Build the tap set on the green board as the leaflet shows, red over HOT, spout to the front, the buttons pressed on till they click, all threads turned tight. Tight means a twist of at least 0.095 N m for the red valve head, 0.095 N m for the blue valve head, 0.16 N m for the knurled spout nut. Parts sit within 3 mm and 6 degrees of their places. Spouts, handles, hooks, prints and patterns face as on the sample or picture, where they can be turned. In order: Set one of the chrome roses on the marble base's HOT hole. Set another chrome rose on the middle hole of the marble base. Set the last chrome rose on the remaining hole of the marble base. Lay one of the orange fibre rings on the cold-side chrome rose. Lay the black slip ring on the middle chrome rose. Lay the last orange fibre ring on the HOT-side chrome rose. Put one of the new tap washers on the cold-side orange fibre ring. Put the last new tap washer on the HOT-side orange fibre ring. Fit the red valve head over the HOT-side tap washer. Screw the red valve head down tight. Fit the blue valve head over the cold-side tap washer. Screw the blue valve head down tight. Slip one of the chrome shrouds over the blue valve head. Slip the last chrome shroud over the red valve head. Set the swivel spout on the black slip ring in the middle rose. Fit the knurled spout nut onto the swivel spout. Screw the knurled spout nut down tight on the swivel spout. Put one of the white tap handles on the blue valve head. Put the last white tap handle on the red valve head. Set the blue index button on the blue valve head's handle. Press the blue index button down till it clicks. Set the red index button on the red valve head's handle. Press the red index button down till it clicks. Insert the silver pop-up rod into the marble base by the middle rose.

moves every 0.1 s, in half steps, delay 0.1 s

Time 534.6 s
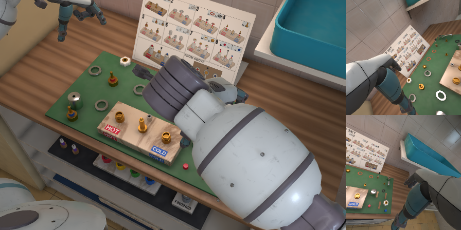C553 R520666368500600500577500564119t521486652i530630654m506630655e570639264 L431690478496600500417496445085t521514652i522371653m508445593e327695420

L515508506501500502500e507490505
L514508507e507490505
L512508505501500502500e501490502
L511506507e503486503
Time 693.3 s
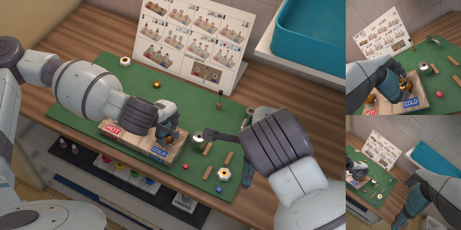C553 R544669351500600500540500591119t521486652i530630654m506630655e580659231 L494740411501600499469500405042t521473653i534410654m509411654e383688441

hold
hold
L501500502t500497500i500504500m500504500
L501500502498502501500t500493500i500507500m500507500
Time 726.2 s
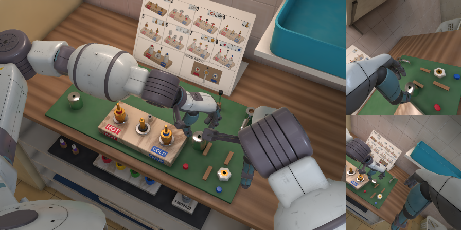C553 R543669351500600500540500591119t521486652i530630654m506630655e580659231 L520735412499600500412499453053t522479653i534405655m509406655e389683442

hold
hold
hold
L502510499502500499500
L502518499e500500500
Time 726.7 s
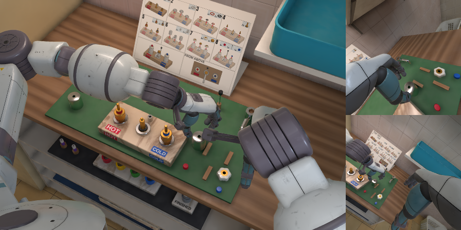C553 R543669351500600500540500591119t521486652i530630654m506630655e580659231 L520735412499600500412499453053t522479653i534405655m509406655e388683442

L502524499
L503524497500498497500
L500530497
L500532500
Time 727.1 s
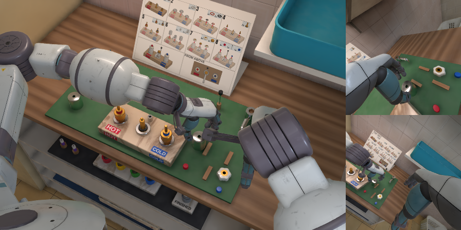C553 R543669351500600500540500591119t521486652i530630654m506630655e580659231 L521741411501600500412501453053t522479653i534405655m509406655e389685442

L500534500
L500532500
L500526500
L500518500
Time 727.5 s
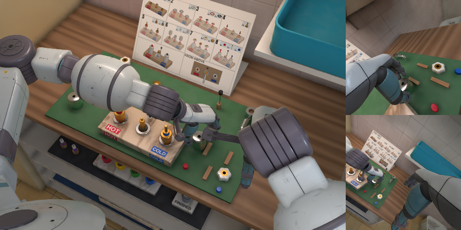C553 R543669351500600500540500591119t521486652i530630654m506630655e580659231 L521748412501600500412501453053t522479653i534405655m509406655e389689442

L500508500
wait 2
Lt500496500i500504500m500504500
Lt500495500i500505500m500505500
Li500505500m500505500
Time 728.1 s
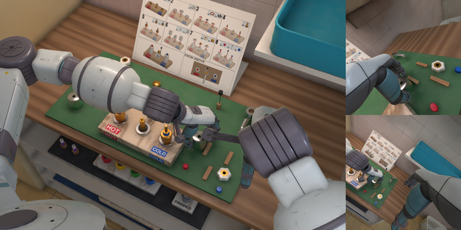C553 R543669351500600500540500591119t521486652i530630654m506630655e580659231 L521749411501600500412501453050t522477653i534407655m509407655e389689442

Lt499496500i500505500m500505500
Lt499501500i500505500m500505500
Li500505500m500505500
Li500505500m500501500
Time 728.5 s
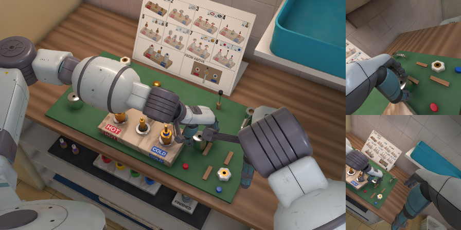C553 R543669351500600500540500591119t521486652i530630654m506630655e580659231 L521749411501600500412501453041t521475653i534413655m509413655e389689442

Lt500499500i500501500m500501500
Lt501491499i499502499m500503499
Lt501485498i499504499m500506498
Lt502482496i499507498m500508497
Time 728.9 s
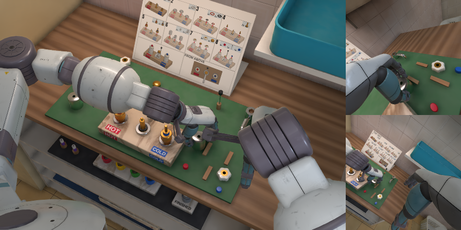C553 R543669351500600500540500591119t521486652i530630654m506630655e580659231 L521749412501600500412501453039t521475653i534415655m509415655e389689442

Lt501484497
Lt501483497i499509498m499509497
hold
L500494500
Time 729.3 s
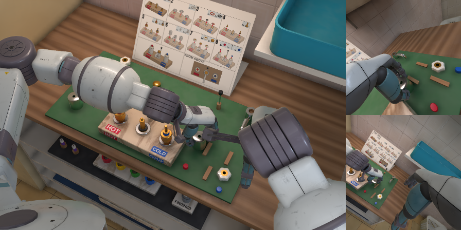C553 R543669351500600500540500591119t521486652i530630654m506630655e580659231 L521749411501600500412501453037t522473653i534415654m509415654e389689442

L500484500e500486500
L500466500
L500446500
L499428498498502501500
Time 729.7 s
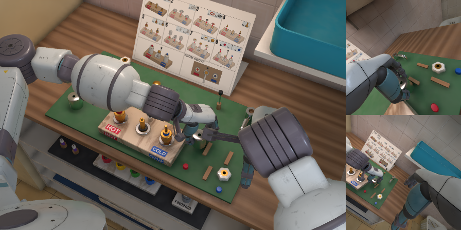C553 R543669351500600500540500591119t521486652i530630654m506630655e580659231 L521744412501600500412501453037t522473653i534415654m508415654e388686442

L496412498e496460498
L482408500500502500500
L463412500
L439430499
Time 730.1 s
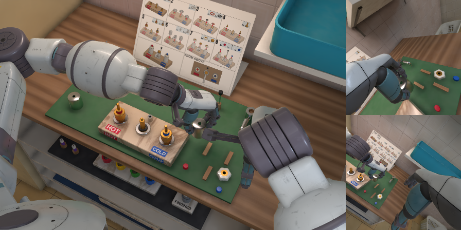C553 R543669351500600500540500591119t521486652i530630654m506630655e580659231 L518726411501600500411501454037t522473653i534415654m508415654e384679441

L422448500500502500500
L410474502e409498485
L408496502e405508481
L425522501e421514480
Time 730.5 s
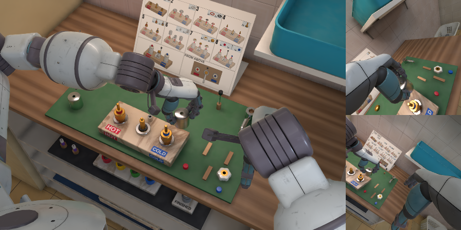C553 R543669351500600500540500591119t521486652i530630654m506630655e580659231 L502717412501600501411501454037t522473653i534415654m508415654e366679438

L459546501t500483496
L488550502
L501542502500502503500
L501522502
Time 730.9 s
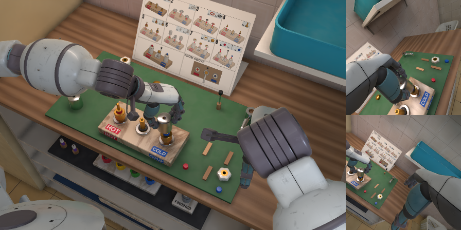C553 R543669351500600500540500591119t521486652i530630654m506630655e580659231 L494725412501600500411501455037t521473653i534415654m508415654e360682436

hold
L499500498
L500500500
hold
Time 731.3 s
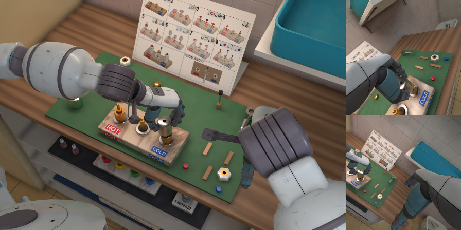C553 R543669351500600500540500591119t521486652i530630654m506630655e580659231 L494727412500600501411500455037t521473653i534415654m508415654e360683436

hold
L504502499502500496500
L506504498503500495500
L503510497
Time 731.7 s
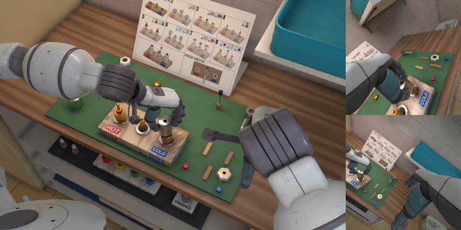C553 R543669351500600500540500591119t521486652i530630654m506630655e580659231 L494728412502600501411502455037t521473653i534415654m508415654e360683436

L502516499
L500528500
L500536500
L500538500
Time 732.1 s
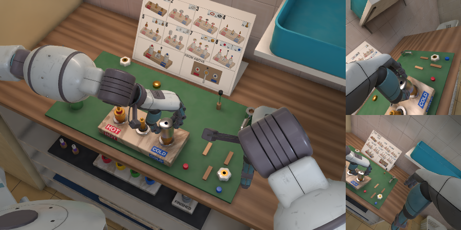C553 R543669351500600500540500591119t521486652i530630654m506630655e580659231 L495732411502600502411503455037t521473653i534415654m508416654e360685436

L501534502
L501524502
L501514502e497496500
L501508502
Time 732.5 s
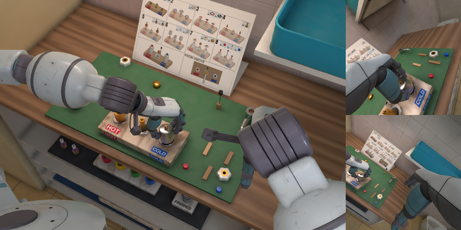C553 R543669351500600500540500591119t521486652i530630654m506630655e580659231 L495738411502600502411503455037t521474653i534416654m508416654e360686436

hold
hold
hold
L501500502t500491499i500504499m500504499
L501498502t500499500i500500501m500500501
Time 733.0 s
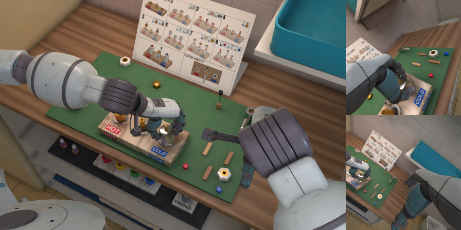C553 R543669351500600500540500591119t521486652i530630654m506630655e580659231 L495739411502600502411503455037t521474653i534416654m508416654e360686436

Lt500501500i500499500m500499500
L501496502
L500494500t500500499i500499499m500499499
L500492500t500500499i500498500m500498500
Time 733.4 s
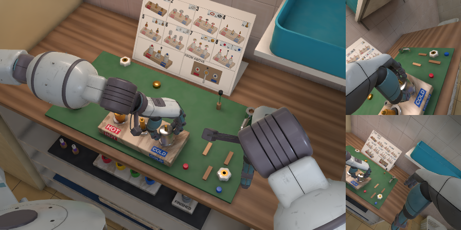C553 R543669351500600500540500591119t521486652i530630654m506630655e580659231 L495738412502600502411503455041t521476653i534414654m509415654e360686436

L500484500t500504500i500495500m500495500
L498472501t500506500i500492500m500492500
L496454501500498500500t500505501m500493500
L488440505t500501500
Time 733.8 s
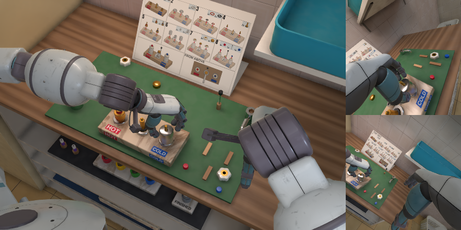C553 R543669351500600500540500591119t521486652i530630654m506630655e580659231 L494732412503600502411503455053t521481653i534407654m509407654e359684436

L461444519t500498500
L432460537498498501500
L411482546
L406496550
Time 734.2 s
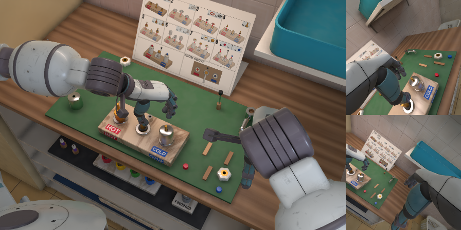C553 R543669351500600500540500591119t521486652i530630654m506630655e580659231 L482723418502600502411503454053t521479653i534406654m509406654e345684431

L406504550498498501500
L408506549498496501500
L409506548
L408504549498498501500e416518437
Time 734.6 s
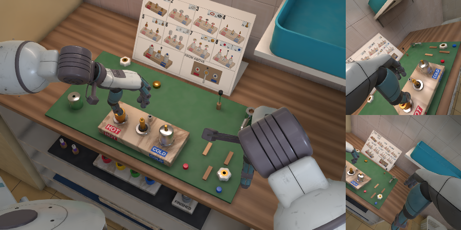C553 R543669351500600500540500591119t521486652i530630654m506630655e580659230 L463724429502600501412502452053t521479653i534406654m509406654e324688418

L408506549498498501500e424522438
L408506549e429522437
L409504550500498503500e434518438
L408506549500496503500e443516438
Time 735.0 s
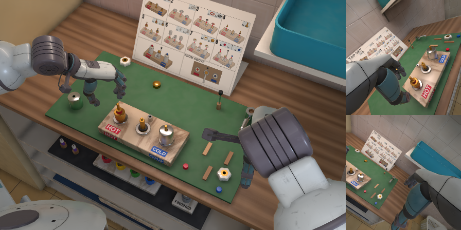C553 R543669351500600501540500591119t521486652i530630654m506630655e580659231 L443725439502600500413502451053t521479653i534406654m509406654e309692404

L408506549e448516439
L409506550498498501500e454514442
L409508550498498501500e459514445
L414514547e466512450
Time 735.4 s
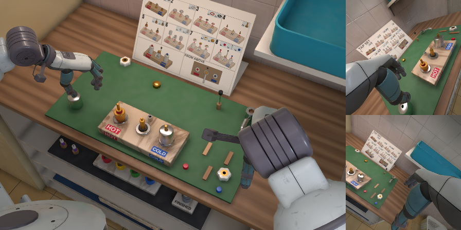C553 R543669351500600500540500591119t521486652i530630654m506630655e580659231 L426726448501600500413501450053t521479653i534406654m509406654e301694394

L433528535501498502500e475510461
L457540523e480508470
L481538511500498503500
L494528505
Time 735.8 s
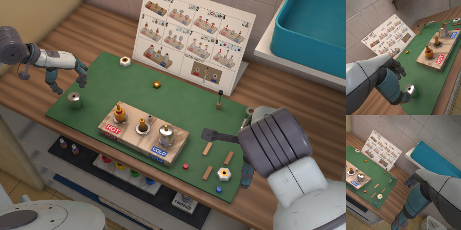C553 R543669351500600500540500591119t521486652i530630654m506630655e580659231 L413733455500600500414500449053t521479653i534406654m509406654e294697385

L500516500
hold
hold
hold
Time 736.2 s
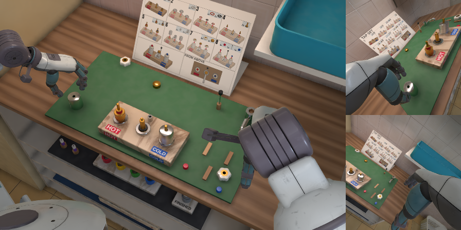C553 R543669351500600500540500591119t521486652i530630654m506630655e580659231 L413735455500600500414500449053t521479653i534406654m509406654e294696385

L501510502
L503520500
L504524502502500499500
L503524500
